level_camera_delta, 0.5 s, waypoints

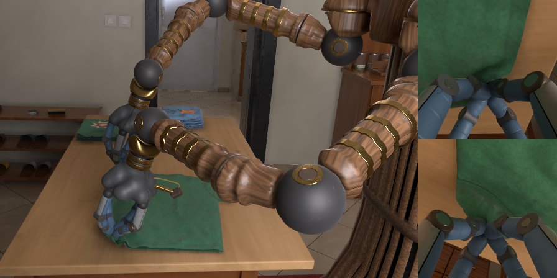R -245 490 1180, -31 95 -2, -17 -7 -98, 7, tips 0 -15 175, 8 -1 171, 2 12 173, -12 0 173. L -202 550 891, -33 95 -1, 71 24 -67, 5, tips 0 14 174, 7 2 171, 1 -11 173, -12 0 173. Base. Camera 584, 2 33 94, 100 -5 0

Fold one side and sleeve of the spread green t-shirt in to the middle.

R545491502500500514493t500515491i483501489m498479486r521500486 L508492501499500514495t500487492i484498490m499520487r520500487 B500500500
